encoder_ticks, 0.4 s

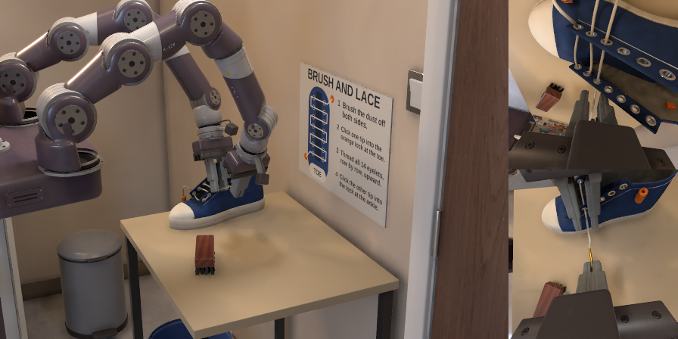R joints 9 52 2 101 47 40 -140, 473 -149 126, -1 47 -88, 100 0 -1, 2. L joints -20 58 4 89 47 35 69, 473 -61 106, -8 -42 -90, 100 -4 -7, 16. Torso joints 792. Base. Camera -353 -1557 782, 50 80 -35, 85 -53 -1
2150,2642,2072,3200,2579,2501,460,2,1821,2704,2090,3055,2580,2451,2830,16,792,0,0,2048

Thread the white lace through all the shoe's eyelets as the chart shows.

2149,2643,2072,3200,2579,2500,460,0,1821,2706,2092,3054,2587,2448,2823,16,792,0,0,2048
